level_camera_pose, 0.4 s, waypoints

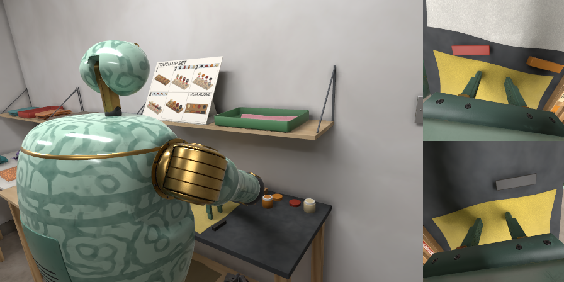R -37 599 998, -1 100 0, -66 -1 -75, 50. L -181 595 1114, -1 100 1, 65 0 76, 50. Base. Camera 613, -2 28 96, 100 9 0
R491650499499600500434499425050 L455649529499600501565500576050 B500500500

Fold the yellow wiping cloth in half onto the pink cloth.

R491651499 L455650529500600501565500576050
